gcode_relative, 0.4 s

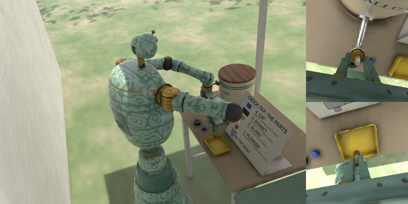R 308 -277 127, -1 1 -100, -30 -95 0, 10. L 457 -58 134, 0 -1 -100, -31 -95 0, 32. Base. Camera -660 -1300 1341, 41 72 -56, 82 -56 -13

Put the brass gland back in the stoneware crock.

T1 G91 G1 X0.0 Y0.0 Z0.0 A0.0 B0.0 C0.0 S0.0
T2 G91 G1 X-0.1 Y-0.9 Z-4.9 A0.0 B0.0 C0.0 S19.7
